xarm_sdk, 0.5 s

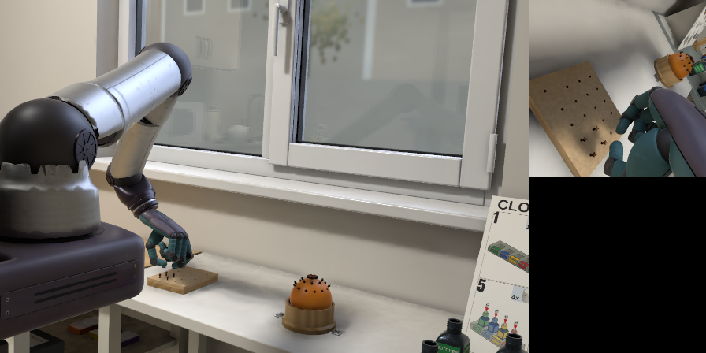R 538 243 41, -15 -8 -99, 44 -90 0, 2, tips 18 35 106, 18 60 108, 6 43 74, -10 40 66, -21 39 60. Base. Camera -366 -612 410, 82 56 -12, 56 -82 5
arm.set_servo_cartesian([538.2, 243.4, 41.1, 179.7, 9.9, 26.3])
arm.set_gripper_position(17)
arm.move_thumb(17.9, 34.7, 105.9)
arm.move_index(18.4, 59.9, 107.8)
arm.move_middle(6.1, 43.3, 73.9)
arm.move_ring(-9.5, 40.0, 65.7)
arm.move_little(-20.9, 39.4, 59.8)
base.move(0.0, 0.0, 0.0)

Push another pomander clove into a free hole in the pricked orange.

arm.set_servo_cartesian([538.9, 243.6, 39.1, 179.9, 10.0, 26.7])
arm.set_gripper_position(20)
arm.move_index(18.4, 59.7, 107.7)
arm.move_middle(5.7, 43.7, 73.8)
arm.move_ring(-9.6, 40.2, 65.8)
arm.move_little(-21.6, 39.5, 59.3)
